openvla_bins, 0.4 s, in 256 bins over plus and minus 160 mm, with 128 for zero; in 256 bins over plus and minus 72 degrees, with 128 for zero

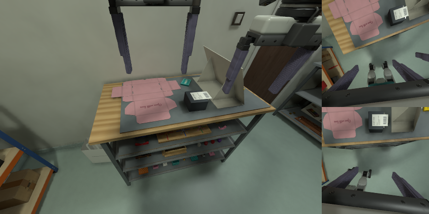R 260 -54 338, 0 74 67, 100 0 0, 128. L -11 -100 296, 0 74 67, 100 0 0, 128. Base. Head 0 42. Camera 520, 0 -74 -67

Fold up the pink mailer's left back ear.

128 128 128 128 128 128 255 128 128 128 128 128 128 255 173 128 128 128 128
